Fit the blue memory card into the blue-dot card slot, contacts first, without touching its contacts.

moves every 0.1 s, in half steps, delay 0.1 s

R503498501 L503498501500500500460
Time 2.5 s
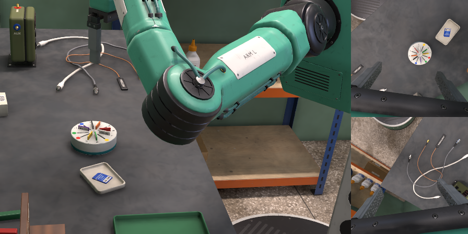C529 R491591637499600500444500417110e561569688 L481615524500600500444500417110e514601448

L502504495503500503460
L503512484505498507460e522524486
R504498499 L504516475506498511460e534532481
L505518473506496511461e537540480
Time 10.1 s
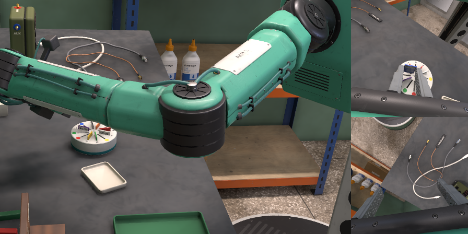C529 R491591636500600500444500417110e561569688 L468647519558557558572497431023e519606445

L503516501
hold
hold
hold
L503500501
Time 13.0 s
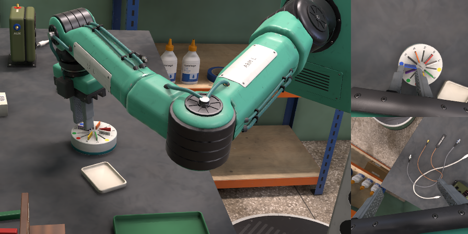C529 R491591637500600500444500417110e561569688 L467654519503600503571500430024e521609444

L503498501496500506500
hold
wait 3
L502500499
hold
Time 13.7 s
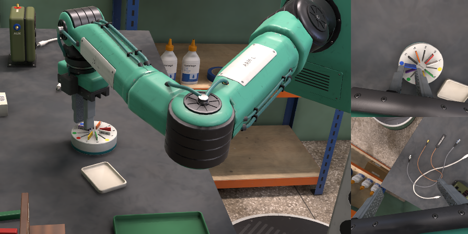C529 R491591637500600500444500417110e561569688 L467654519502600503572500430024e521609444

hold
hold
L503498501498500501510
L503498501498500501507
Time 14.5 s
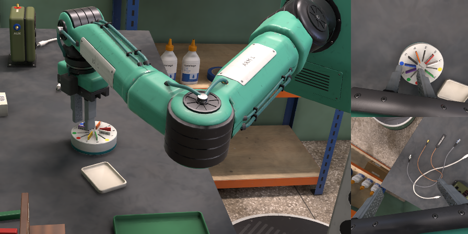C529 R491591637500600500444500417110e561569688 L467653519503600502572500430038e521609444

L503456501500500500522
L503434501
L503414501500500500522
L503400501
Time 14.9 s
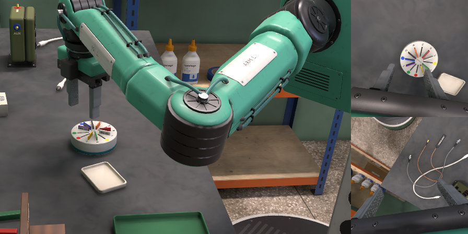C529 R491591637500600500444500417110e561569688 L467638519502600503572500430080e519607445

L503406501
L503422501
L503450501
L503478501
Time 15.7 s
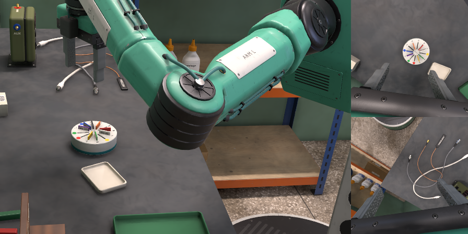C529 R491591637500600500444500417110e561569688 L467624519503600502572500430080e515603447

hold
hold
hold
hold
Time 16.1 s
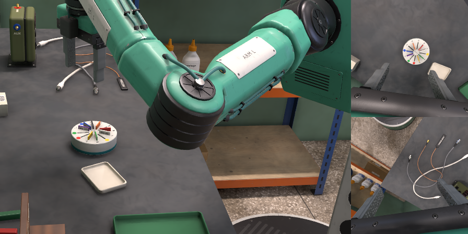C529 R491591637500600500444500417110e561569688 L467624519503600502572500430080e515603447

hold
hold
hold
hold
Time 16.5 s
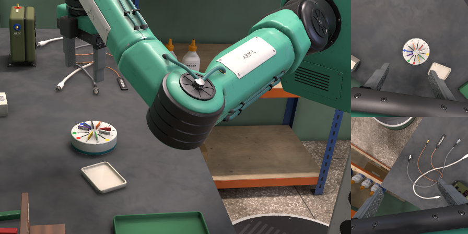C529 R491591637500600500444500417110e561569688 L467624519503600502572500430080e515603447

done
